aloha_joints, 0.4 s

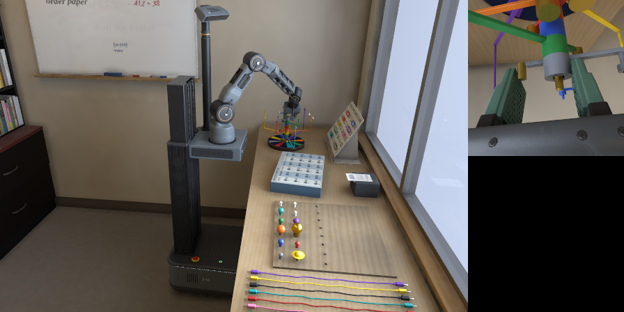R joints -30 29 104 45 47 74, 426 325 192, -13 52 -85, -97 -25 0, 51. Torso joints 573. Base. Camera 423 -1931 896, -14 90 -40, 99 15 1
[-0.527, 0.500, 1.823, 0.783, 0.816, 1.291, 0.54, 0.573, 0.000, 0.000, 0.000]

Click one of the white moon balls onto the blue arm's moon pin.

[-0.527, 0.499, 1.823, 0.782, 0.817, 1.292, 0.68, 0.573, 0.000, 0.000, 0.000]
